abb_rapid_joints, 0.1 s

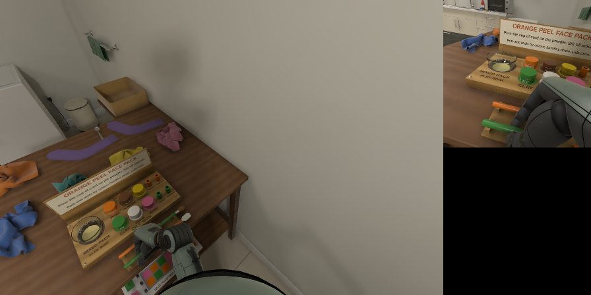R joints -27 -11 121 31 -77 -2, 357 304 23, -30 35 -89, 77 64 0, 0, tips 19 42 149, 21 69 151, 8 53 90, -13 49 80. Torso joints 630. Base. Head 0 44. Camera 112 0 814, 72 0 -70, 0 -100 0
MoveAbsJ [-26.5,-11.1,120.9,30.9,-76.8,-2.2], vmax, fine, tool0;
g_MoveTo 0.0;
Set_thumb [19.5,42.0,149.1];
Set_index [21.4,69.4,150.8];
Set_middle [7.7,52.5,90.0];
Set_ring [-13.3,48.7,79.8];
Set_torso [629.6];
Set_base [0.0,0.0,0.0];
Set_head [0.0,44.1];

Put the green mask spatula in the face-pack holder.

Set_thumb [20.5,54.0,145.1];
Set_index [23.4,58.4,146.8];
Set_middle [7.7,51.5,86.0];
Set_ring [-13.3,48.7,75.8];
Set_base [-0.1,0.0,0.0];
